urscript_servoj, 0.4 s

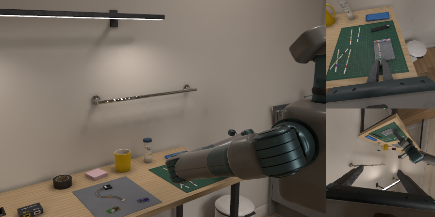R joints -13 40 70 134 -68 81 -15, 379 -447 296, 79 59 -18, -58 81 8, 128. L joints 65 -6 -89 106 26 -104 92, 535 -192 23, 63 -11 -77, -17 -99 0, 12. Torso joints 622. Camera -246 976 639, 68 -70 -22, -72 -70 -1
servoj([-0.2231, 0.7046, 1.2205, 2.3327, -1.1834, 1.4160, -0.2627]) # right
rq_move(0) # right
servoj([1.1380, -0.1050, -1.5546, 1.8491, 0.4598, -1.8135, 1.5982]) # left
rq_move(231) # left
set_torso([0.622])

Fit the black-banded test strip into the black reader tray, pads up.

servoj([1.1416, -0.1059, -1.5491, 1.8499, 0.4661, -1.8178, 1.5948]) # left
rq_move(207) # left
